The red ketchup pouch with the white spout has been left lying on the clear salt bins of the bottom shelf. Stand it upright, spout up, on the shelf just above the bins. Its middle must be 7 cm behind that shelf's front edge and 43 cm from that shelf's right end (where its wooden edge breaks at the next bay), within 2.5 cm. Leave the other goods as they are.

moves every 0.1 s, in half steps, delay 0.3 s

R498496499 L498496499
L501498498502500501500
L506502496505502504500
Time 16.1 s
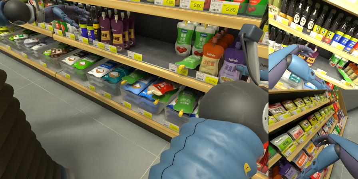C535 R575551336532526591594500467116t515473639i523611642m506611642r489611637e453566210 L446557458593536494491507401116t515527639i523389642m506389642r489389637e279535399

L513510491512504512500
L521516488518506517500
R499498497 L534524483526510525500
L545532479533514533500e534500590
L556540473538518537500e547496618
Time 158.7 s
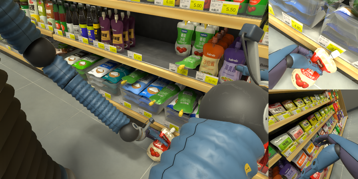C535 R575551336532526591594500467116t515473639i523611642m506611642r489611637e452567210 L536696412581557486512461409013t514482645i523456642m506452643r490445638e410574420

hold
Lm500508496
Lt502483500
hold
hold
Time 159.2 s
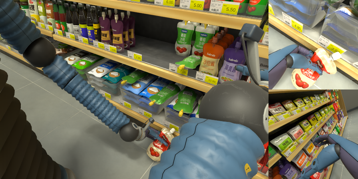C535 R575551336532526591594500467116t515473639i523611642m506611642r489611637e452567210 L536696412581557486512461409013t514482645i524457642m507453643r489445638e410574420

Li497510496
hold
hold
Lt501482500m499508496
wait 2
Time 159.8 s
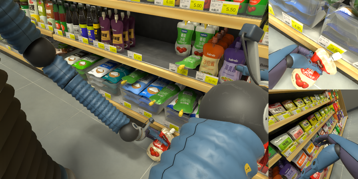C535 R575551336532526591594500467116t515473639i523611642m506611642r489611637e452567210 L536696412581557486512461409012t514482645i524457642m507453643r490445638e410574420

hold
hold
hold
hold
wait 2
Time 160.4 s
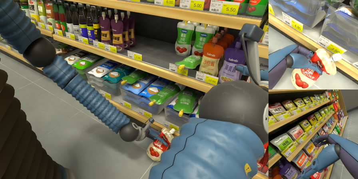C535 R575551336532526591594500467116t515473639i523611642m506611642r489611637e452567210 L536696412581557486512461409012t514482645i524457642m507453643r490445638e410574420

hold
hold
hold
hold
hold
Li496510495
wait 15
L497490497503500499500
L493484490504502495500
L488476483508502493500
L482470481509500489500
L475462478509498484500
L469456481508496482500e464504508
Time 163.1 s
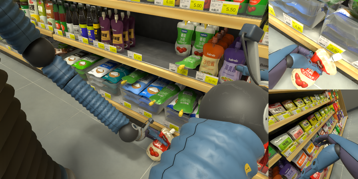C535 R575551336532526591594500467116t515473639i523611642m506611642r489611637e452567210 L535694411582555487510463408011t513482645i524458642m507453643r490445638e408575420

L462452483507494479500e460504510
L459448484506492477500
L455442488504492477500
L457432493502490481500
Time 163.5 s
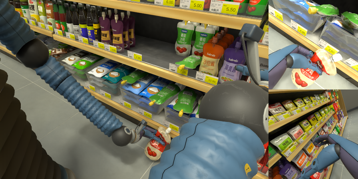C535 R575551336532526591594500467116t515473639i523611642m506611642r489611637e452566210 L530686407588547492509468405011t513482645i524458642m507453643r490445638e400576422

L458428501502490486500e451494526
L461424504502490490500e455490530
L462420507503490493500e455488530
L461418509503490493500e454488529
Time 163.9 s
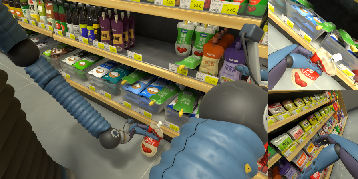C535 R575551336532526591594500467116t515473639i523611642m506611642r489611637e452567210 L521673405594534500511470405011t513482645i524458642m507453643r490445638e388576426

L460418510502488495500e454488529
L463414514502488496500e456486528
L463410514502488496500e458482529
L462408516502488496500e460480530
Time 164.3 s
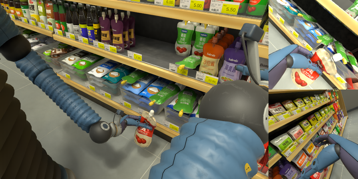C535 R575551336532526591594500467116t515473639i523611642m506611642r489611637e452567210 L513657407595529508516471406011t513482645i524458642m507453643r489445638e377572433

L462410516501488498500e463480529
L465412519501490498500e465480528
L468410521501490498500e469478530
L468412523501490498500e471480529
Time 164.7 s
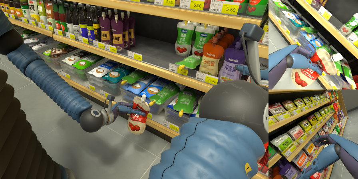C535 R575551336532526591594500467116t515473639i523611642m506611642r489611637e452567210 L504638411595528516524472407011t513482645i524458642m507453643r489445638e368568440

L470410526501488498500e476478529
L474412528501490498500e479476528
L478414534501490498500e481474531
L480418535501490498500e483474532
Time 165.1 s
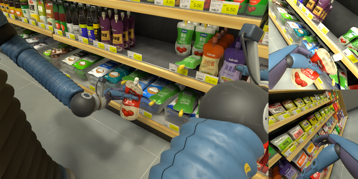C535 R575551336532526591594500467116t515473639i523611642m506611642r489611637e452567210 L497620416593528524531472409011t513482645i524458642m507453643r489445638e361563447

L486418540501492498500e487472534
L489420543500492500500e490470535
L493424549498492499500e494468537
L496426551498494499500e496466538
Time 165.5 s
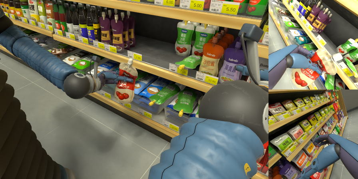C535 R575551336532526591594500467116t515473639i523611642m506611642r489611637e452566210 L493603423591527530537472412011t513482645i524458642m507453643r489445638e357557454

L500428553498494499500e498464539
L500430553500494500500e500462539
L500436548500496500500
L499446541498496499500
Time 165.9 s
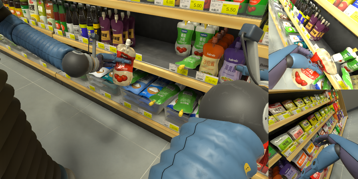C535 R575551336532526591594500467116t515473639i523611642m506611642r489611637e452567210 L491588434590528534542471414011t513482645i524458642m507453643r489445638e356549463

L499460530498496499500e495488511
L501472518e492500498
L498484508e494506493
Le500504496
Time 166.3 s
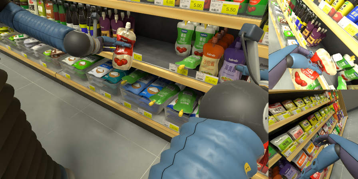C535 R575551336532526591594500467116t515473639i523611642m506611642r489611637e452566210 L491576444589528537544470415011t513482645i524458642m507453643r489444638e355543469

hold
hold
hold
hold
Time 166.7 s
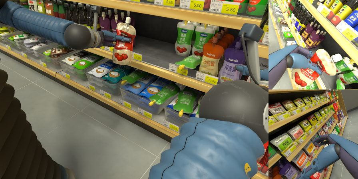C535 R575551336532526591594500467116t515473639i523611642m506611642r489611637e453567210 L491574446589528537545470416011t513482645i524458642m507453643r489444638e353543468

hold
hold
hold
hold
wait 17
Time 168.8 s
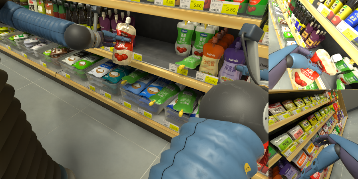C535 R575551336532526591594500467116t515473639i523611642m506611642r489611637e453567210 L491574446589528537545470416011t513482645i524458642m507453643r489444638e353543468

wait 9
Lm499508497
hold
hold
hold
L506498505499500502500
L516500514497500503500
L531506529495500502500
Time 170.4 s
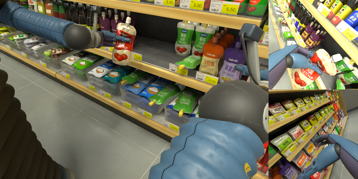C535 R575551336532526591594500467116t515473639i523611642m506611642r489611637e453567210 L491574446589528537545470416011t513482645i524458642m506454643r489444638e353543468

L543510541492500503500
L548508548492500503500e531494510
L550506549491500505500e532492512
L549500551491500505500e532492512
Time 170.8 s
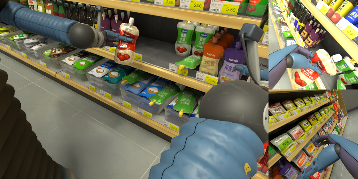C535 R575551336532526591594500467116t515473639i523611642m506611642r489611637e453567210 L496576451588530537545469417011t513482645i524458642m506454643r489444638e357544469

L546496548489500504500e528496511
L544488544489502504500e515522482
L540482542489502504500e496570432
L536482541491500505500e497594400
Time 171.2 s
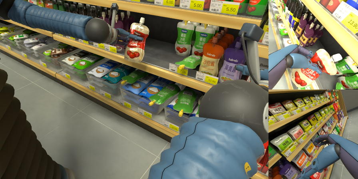C535 R575551336532526591594500467116t515473639i523611642m506611642r489611637e452566210 L507579462587535535546465419011t513482645i524458642m506454643r489444638e363542471

L533484539e510586401
L532484536r500504498e521550439
L531492534506500496500e525520479
L529498529514500493500e523506497
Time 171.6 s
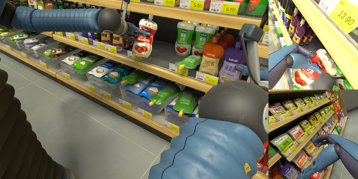C535 R575551336532526591594500467116t515473639i523611642m506611642r489611637e452566210 L516577471586540531547460421011t513482645i524458642m506454643r489444638e364557455

L525506522521498492500e520508496
R499496497 L519510515525498489500
L515510511526498487500
L508512506526498487500
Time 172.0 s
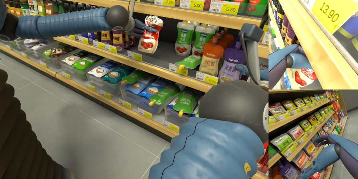C535 R575551336532526591594500467116t515473639i523611642m506611642r489611637e452567210 L523577479587534535546466418011t513482645i524458642m506454643r489444638e368560452

L505512502525498489500
L501514494525500489500
L496514489525500489500
L491516485522498490500
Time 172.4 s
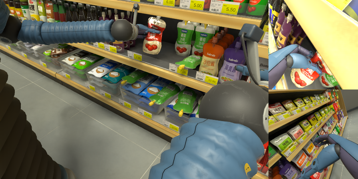C535 R575551336532526591594500467116t515473639i523611642m506611642r489611637e452567210 L526579481589521540545476414011t513482645i524458642m506454643r489444638e369563449

L490514482519498491500
L491514485517500492500
L492516490511500494500e503504493
L495514496506500496500e506502496
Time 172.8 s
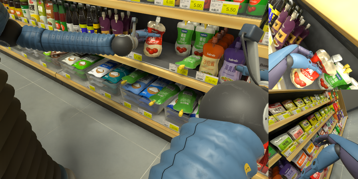C535 R575551336532526591594500467116t515473639i523611642m506611642r489611637e452567210 L525582479590508543544488411011t513482645i524458642m506454643r489444638e369565445

L498510499503500497500e506502496
hold
hold
L499496497
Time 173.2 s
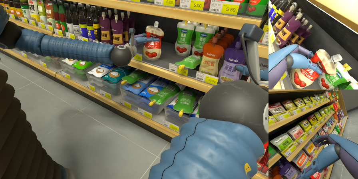C535 R575551336532526591594500467116t515473639i523611642m506611642r489611637e452566210 L524586478590501544544494410011t513482645i524458642m506454643r489444638e369566444

hold
hold
Lt502482500
hold
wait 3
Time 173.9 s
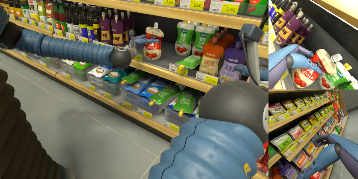C535 R575551336532526591594500467116t515473639i523611642m506611642r489611637e452566210 L524587477590501544544494410011t514482645i524458642m506454643r489444638e369566444

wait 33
Lr501503499
L497496497t501491501i499498499m500497499r500496500
L496496494t501509500i502478502m500481501r500483501
L496496494t501522497i502462501m500460500r500470499
L497496492t500524496i499468499m500467498r501475499
L497496492t500519496i496470496m500478497r500484498
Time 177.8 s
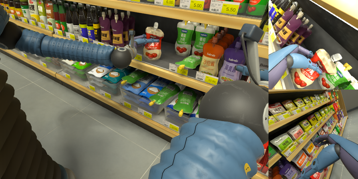C535 R575551336532526591594500467116t515473639i523611642m506611642r489611637e452566210 L524587477590501544544494410016t514482645i524453643m506449644r489440639e369566444

L497494492t500506498i497487498
L497494492i499496500r500498500
L500496491t500498500
L502496492m500501500
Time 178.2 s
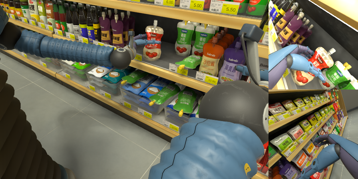C535 R575551336532526591594500467116t515473639i523611642m506611642r489611637e452566210 L523587476590501544544494410082t515508641i523410642m506412642r490411637e368566443

L501496494
L501496494
hold
L500496496
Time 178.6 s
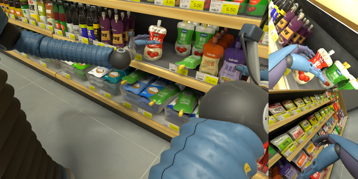C535 R575551336532526591594500467116t515473639i523611642m506611642r489611637e452566210 L523587474590501544544494410079t515505642i522411642m506411642r490410638e369567443

hold
Lr499502500
hold
hold
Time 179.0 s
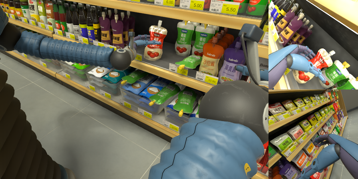C535 R575551336532526591594500467116t515473639i523611642m506611642r489611637e452566210 L524587474590501544544494410079t515505642i522411642m506411642r490410638e369567442

hold
hold
hold
L501494498
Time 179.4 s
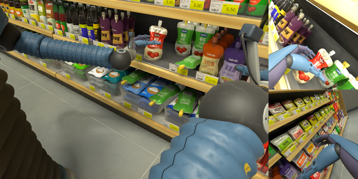C535 R575551336532526591594500467116t515473639i523611642m506611642r489611637e452566210 L523587474590501544544494410079t515505642i522411642m506411642r489410638e369567442

hold
L499496497r500501499
hold
hold
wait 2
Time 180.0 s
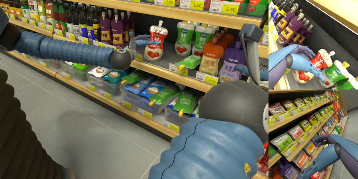C535 R575551336532526591594500467116t515473639i523611642m506611642r489611637e452566210 L524587473590501544544494410079t515505642i522411642m506411642r489410637e369567442

Lr500501501
hold
hold
hold
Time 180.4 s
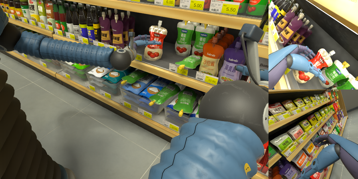C535 R575551336532526591594500467116t515473639i523611642m506611642r489611637e452566210 L524587473590501544544494410079t515505642i522411642m506411642r489410637e369567442

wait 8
Lr500502499
hold
hold
hold
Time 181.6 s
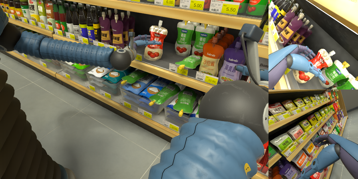C535 R575551336532526591594500467116t515473639i523611642m506611642r489611637e452566210 L524587473590501544544494410079t515505642i522411642m506411642r490411637e369567442

hold
Lr500500501
hold
hold
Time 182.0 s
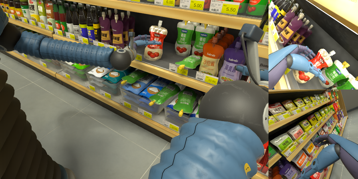C535 R575551336532526591594500467116t515473639i523611642m506611642r489611637e452566210 L524587473590501544544494410079t515505642i522411642m506411642r490411637e369567442

hold
hold
hold
hold
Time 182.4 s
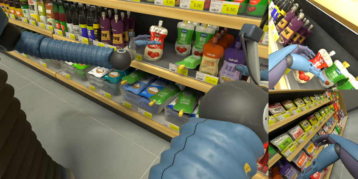C535 R575551336532526591594500467116t515473639i523611642m506611642r489611637e452566210 L524587473590501544544494410079t515505642i522411642m506411642r490410638e369567442

hold
Lr499501499
hold
hold
hold
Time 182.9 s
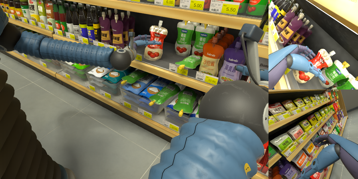C535 R575551336532526591594500467116t515473639i523611642m506611642r489611637e452566210 L524587473590501544544494410079t515505642i522411642m506411642r490410638e369567442

hold
hold
hold
Lr500501501
hold
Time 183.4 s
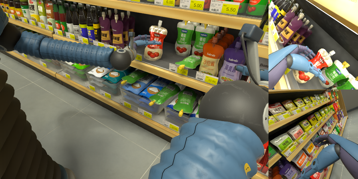C535 R575551336532526591594500467116t515473639i523611642m506611642r489611637e452566210 L524587473590501544544494410079t515505642i522411642m506411642r489410637e369567442

hold
hold
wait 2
Lr500502500
hold
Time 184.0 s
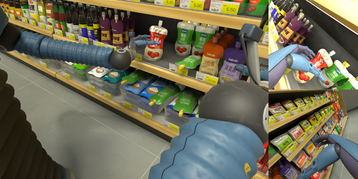C535 R575551336532526591594500467116t515473639i523611642m506611642r489611637e452566210 L524587473590501544544494410079t515505642i522411642m506411642r489410638e369567442

hold
Lr500501499
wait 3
Lr500501500
hold
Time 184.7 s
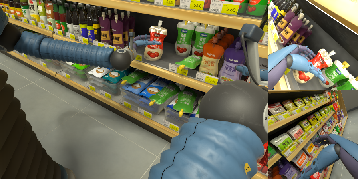C535 R575551336532526591594500467116t515473639i523611642m506611642r489611637e452566210 L524587473590501544544494410079t515505642i522411642m506411642r490411637e369567442

hold
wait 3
Lr500500501
hold
hold
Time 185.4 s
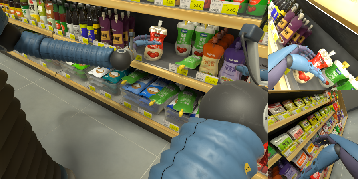C535 R575551336532526591594500467116t515473639i523611642m506611642r489611637e452566210 L524587473590501544544494410079t515505642i522411642m506411642r490411637e369567442

hold
hold
hold
Lr500502499
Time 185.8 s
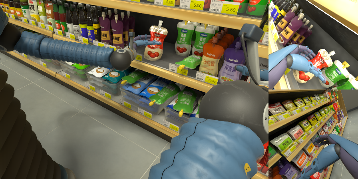C535 R575551336532526591594500467116t515473639i523611642m506611642r489611637e452566210 L524587473590501544544494410079t515505642i522411642m506411642r490410638e369567442

hold
hold
hold
Lr499501500
hold
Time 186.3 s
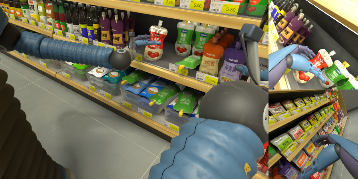C535 R575551336532526591594500467116t515473639i523611642m506611642r489611637e452566210 L524587473590501544544494410079t515505642i522411642m506411642r490411637e369567442

Lr499500500
hold
hold
hold
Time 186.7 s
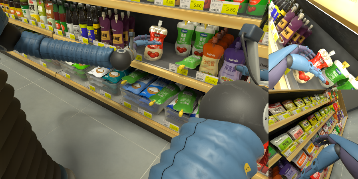C535 R575551336532526591594500467116t515473639i523611642m506611642r489611637e452566210 L524587473590501544544494410079t515505642i522411642m506411642r489411637e369567442

Lr500501501
hold
hold
hold
hold
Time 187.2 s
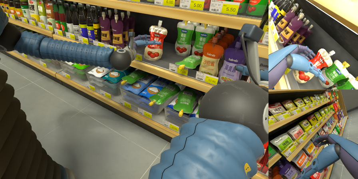C535 R575551336532526591594500467116t515473639i523611642m506611642r489611637e452566210 L524587473590501544544494410079t515505642i522411642m506411642r489410638e369567442

hold
Lr500501499
hold
L497496497
L495496496
L494496495
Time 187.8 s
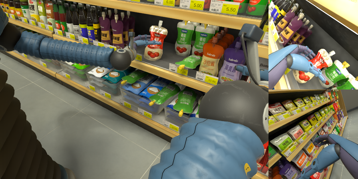C535 R575551336532526591594500467116t515473639i523611642m506611642r489611637e452566210 L524587473590501544544494410079t515505642i522411642m506411642r489410637e369567442

L494494495
L493496492
L491496491r500502500
L489496491
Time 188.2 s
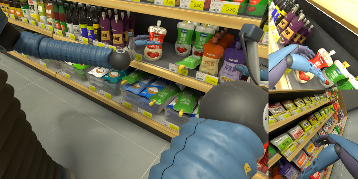C535 R575551336532526591594500467116t515473639i523611642m506611642r489611637e452566210 L523587473590501544544494410079t515505642i522411642m506411642r489410637e368567442

L491496491
L492496490
L491496491
L491496491
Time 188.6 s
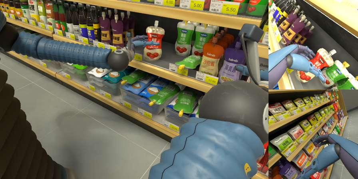C535 R575551336532526591594500467116t515473639i523611642m506611642r489611637e452566210 L521587471590501544544494410079t515505642i522411642m506411642r489411637e366567441

L493496492r500500501
L494496493
L495496496e503498503
hold
